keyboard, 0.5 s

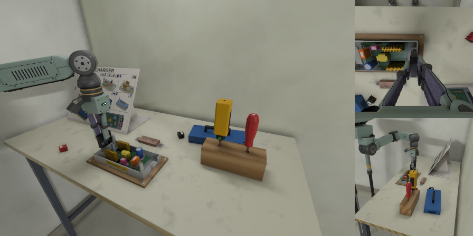R -276 292 494, 0 100 0, -89 0 45, 14. Base. Camera 1182, -1 43 90, 100 3 0

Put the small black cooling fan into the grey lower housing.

> a1 f24 k1 l1 x14
